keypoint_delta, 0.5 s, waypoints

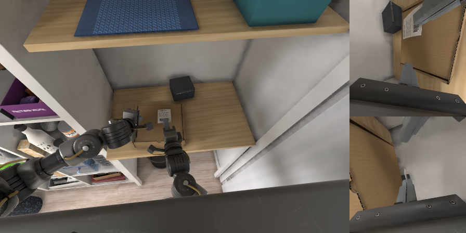R -40 632 367, -24 16 96, -1 -99 16, 0. L -152 615 374, 15 69 70, -14 72 -68, 0. Base. Head -6 57. Camera 767, 0 85 53, 100 0 0

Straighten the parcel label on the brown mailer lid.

R469519494505509500505501502 L500500500499499501499499501 B500500500 E499500
